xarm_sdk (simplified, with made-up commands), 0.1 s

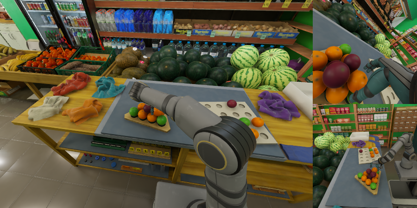R 465 224 118, 4 -3 -100, 79 -61 5, 72, tips 13 -3 105, 18 81 105, 3 81 106. Base. Camera 21 171 577, 72 10 -69, 14 -99 0
arm.set_servo_cartesian([465.1, 223.9, 118.0, 177.1, 0.1, 52.2])
arm.set_gripper_position(757)
arm.move_thumb(12.8, -3.5, 104.6)
arm.move_index(18.2, 81.0, 105.5)
arm.move_middle(3.3, 80.9, 105.7)
base.move(0.0, 0.0, 0.0)

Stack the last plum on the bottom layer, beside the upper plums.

arm.set_servo_cartesian([476.7, 192.1, 148.6, 176.4, 0.2, 51.7])
arm.set_gripper_position(774)
arm.move_thumb(12.8, -4.4, 104.5)
arm.move_index(17.4, 82.2, 105.4)
arm.move_middle(3.3, 82.3, 105.6)
base.move(-0.1, 0.0, 0.0)
